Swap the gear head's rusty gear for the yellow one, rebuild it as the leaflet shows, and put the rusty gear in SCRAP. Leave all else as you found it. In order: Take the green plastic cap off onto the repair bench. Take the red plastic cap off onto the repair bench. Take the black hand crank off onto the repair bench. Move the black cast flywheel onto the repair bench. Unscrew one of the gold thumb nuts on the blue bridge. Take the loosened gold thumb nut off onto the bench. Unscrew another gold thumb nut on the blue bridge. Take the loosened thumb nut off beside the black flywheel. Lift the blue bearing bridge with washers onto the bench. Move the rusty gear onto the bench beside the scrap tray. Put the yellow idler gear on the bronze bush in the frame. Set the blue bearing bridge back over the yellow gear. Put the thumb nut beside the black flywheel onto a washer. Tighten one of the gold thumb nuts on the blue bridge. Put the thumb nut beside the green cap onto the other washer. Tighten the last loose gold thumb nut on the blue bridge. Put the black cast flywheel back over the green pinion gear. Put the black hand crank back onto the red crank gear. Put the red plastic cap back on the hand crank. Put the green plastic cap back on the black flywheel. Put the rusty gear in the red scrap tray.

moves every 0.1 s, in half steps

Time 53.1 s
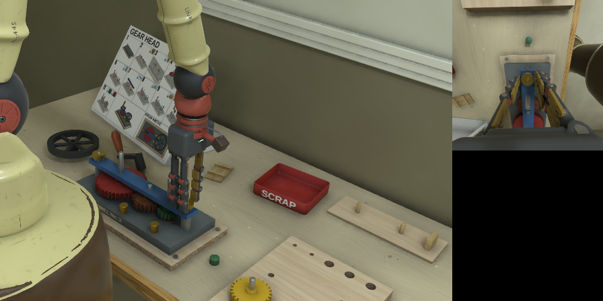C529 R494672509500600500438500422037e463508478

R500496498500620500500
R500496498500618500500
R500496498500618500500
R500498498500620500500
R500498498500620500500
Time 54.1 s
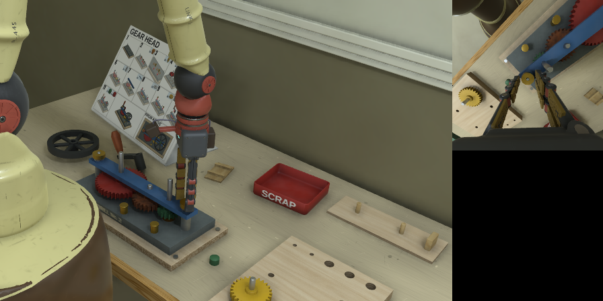C529 R494672510500600500490500599037e463508478

R497498497500618500500
R500498498500620500500
R500496498500620500500
R500496498500618500500
R500498498500618500500
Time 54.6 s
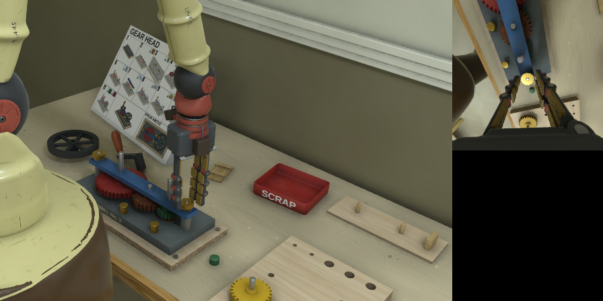C529 R494672509500600500585500552037e463508478

R500498498500618500500
R498498498500618500500
R498496498500618500500
R500496498500610500500
R500496498500570500500
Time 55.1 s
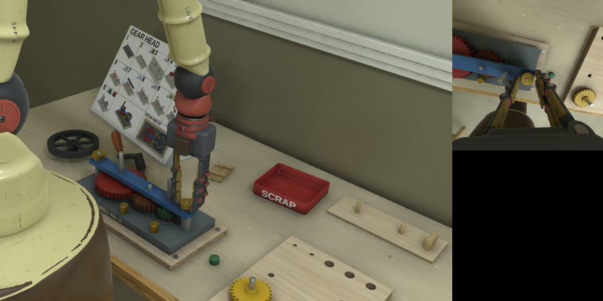C529 R494671509500600500588500452037e463508478

R500498498
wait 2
R500498498500500500500
hold
R500496498500500500484
R500496498500498500500
hold
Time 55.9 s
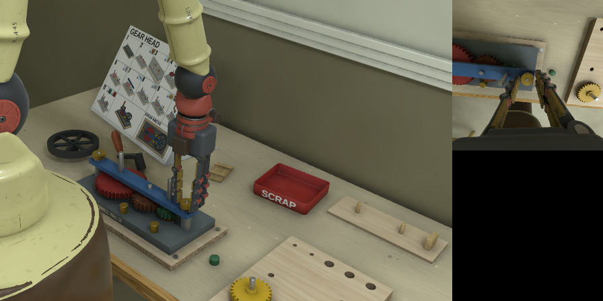C529 R494672509500600500586500449037e464508478

R498498498500496500500
R498498498500472500500
R500496498500430500500
R500496498500402500500
R500496498502392500500
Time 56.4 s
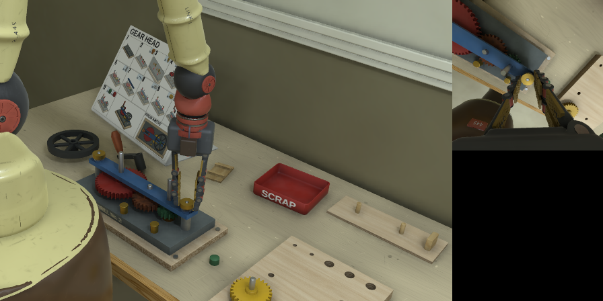C529 R494672510500600500600500502030e463508478

R501496496502390500500
R502496498500390500500
R502496498500390500500
R502496498500390500500
R502496498500390500500
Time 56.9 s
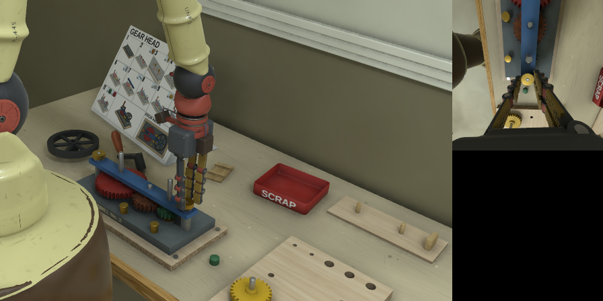C529 R494672510500600500549500587029e463508478

R502496498500390500500
R502496498500392500500
R502496498500392500500
R502496498500390500500
R502496498500390502500
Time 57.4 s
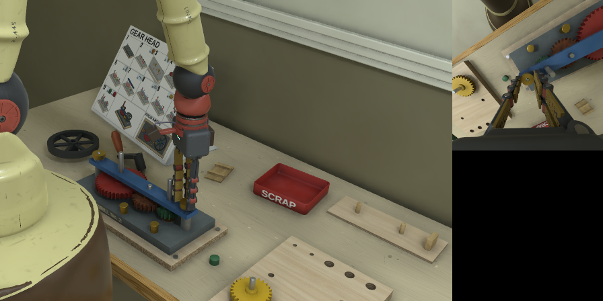C529 R494672510500600500450500586029e463508478

R502496498500390502500
R502496498500390500500
R500496498502390500500
R500496498502392500500
R500496498500392500500
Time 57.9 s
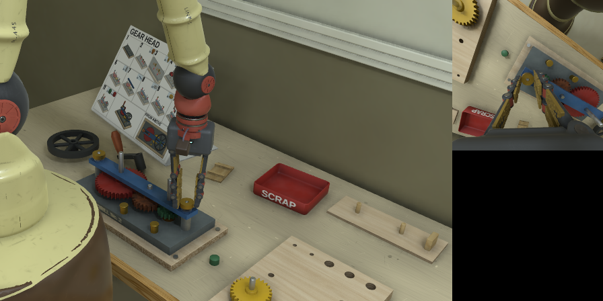C529 R494671510500600500400500501029e463508478

R500496498500390500500
R500496498500390500500
R500496498500390500500
R500496498500390500500
R500496498500390500500
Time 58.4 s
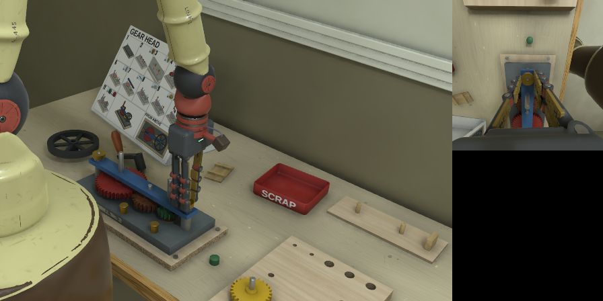C529 R494671510500600500449500414029e463508478

R499496496500390500500
R499496496500390500500
R499496496500390500500
R499496496500390500500
R499496496500416500500
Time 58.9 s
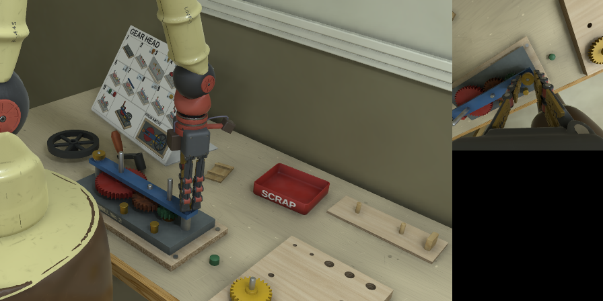C529 R494671510500600500546500411029e463508478

R499496496500460500500
hold
hold
R501496496500502500515
R501496496500510500508
R499496496500552500500
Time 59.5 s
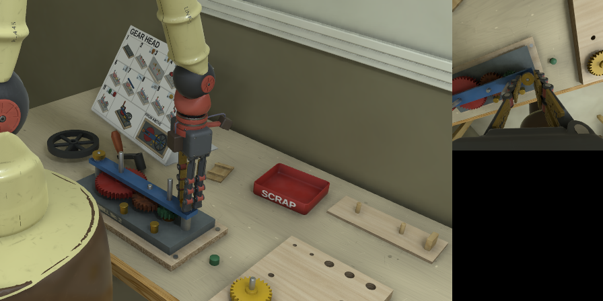C529 R494671510500600500554500416029e463508478

R499496496500596500500
R499496496500616500500
R500496498500620500500
R500498500500620500500
R500498500500620500500
